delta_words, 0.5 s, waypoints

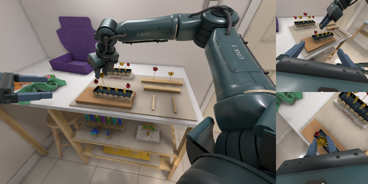R -168 240 453, -37 87 32, 66 0 75, 31. L -317 212 312, 71 38 59, 63 0 -77, 110. Base. Head -35 37. Camera 1184, 0 60 80, 100 0 0

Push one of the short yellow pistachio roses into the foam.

R right 1 down 16 near 1 tipaway 0 close 2 L right 0 B500500500
